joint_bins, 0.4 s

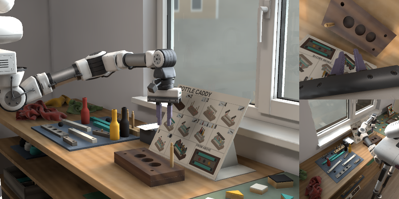R joints 8 108 89 75 73 95 57, 644 -434 178, 0 0 -100, -63 78 0, 24. Torso joints 587. Base. Camera -245 -1674 538, 55 82 -18, 83 -56 0

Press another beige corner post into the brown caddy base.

77 128 119 164 126 126 142 55 128 128 128 128
